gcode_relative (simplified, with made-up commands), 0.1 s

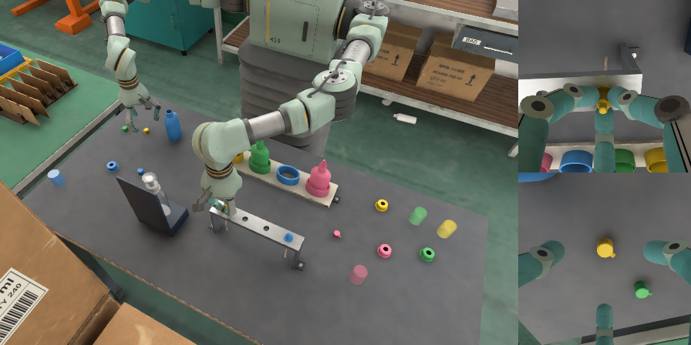R 407 -407 60, 0 0 -100, 66 -75 0, 77, tips 0 -47 147, 40 23 147, -41 23 147. L 632 56 140, 0 0 -100, 45 -90 0, 10, tips 0 12 146, 12 -7 146, -11 -6 146. Base. Camera 1011 325 861, -56 -26 -79, -43 90 1

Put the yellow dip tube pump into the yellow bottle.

T2 G91 G1 X0.1 Y0.0 Z4.9 A0.0 B0.0 C0.0 S0.0
T2 M100 (thumb) 0.0 -3.2 -1.2
T2 M100 (index) -3.4 2.2 -2.4
T2 M100 (middle) 3.8 2.4 -2.3
